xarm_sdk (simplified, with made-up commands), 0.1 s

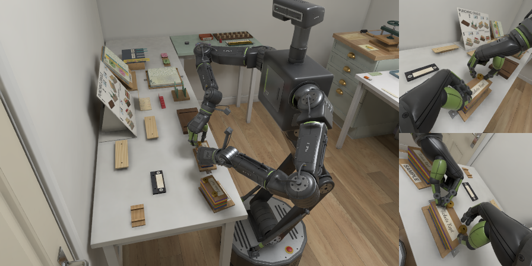R 402 -47 80, -1 -1 -100, 84 54 -1, 28, tips 15 25 124, 24 68 126, 6 68 125, -10 40 66, -21 39 59. L 379 44 78, -29 -63 -72, -91 42 0, 0, tips 16 -40 124, 23 -50 125, 5 -42 119, -10 -41 60, -21 -40 55. Base. Camera 636 999 927, -18 -78 -60, -98 21 1
right.set_servo_cartesian([402.1, -46.7, 80.3, -179.5, 0.2, 122.9])
right.set_gripper_position(251)
right.move_thumb(15.4, 24.9, 124.2)
right.move_index(24.0, 68.3, 125.8)
right.move_middle(6.1, 68.2, 125.2)
right.move_ring(-10.2, 40.4, 66.0)
right.move_little(-21.4, 39.0, 59.5)
left.set_servo_cartesian([378.9, 44.0, 78.1, 179.8, -44.3, -114.7])
left.set_gripper_position(0)
left.move_thumb(16.4, -39.8, 123.8)
left.move_index(23.4, -50.0, 125.4)
left.move_middle(5.1, -41.8, 118.9)
left.move_ring(-9.6, -40.8, 60.3)
left.move_little(-21.2, -40.4, 54.7)
base.move(0.0, 0.0, 0.0)

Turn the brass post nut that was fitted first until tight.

right.set_servo_cartesian([401.2, -46.1, 80.4, -179.9, -0.1, 143.9])
right.set_gripper_position(249)
right.move_thumb(15.2, 25.1, 124.2)
right.move_index(24.0, 68.4, 125.8)
right.move_middle(6.3, 67.7, 125.2)
right.move_ring(-10.2, 40.1, 66.0)
right.move_little(-21.0, 39.1, 59.5)
left.set_servo_cartesian([374.9, 45.1, 66.1, 178.7, -44.2, -114.1])
left.move_thumb(15.4, -44.3, 123.1)
left.move_index(23.5, -47.9, 124.2)
left.move_middle(5.3, -49.1, 124.9)
left.move_ring(-9.6, -40.1, 60.7)
left.move_little(-20.9, -39.8, 55.0)
base.move(0.0, 0.1, 0.0)
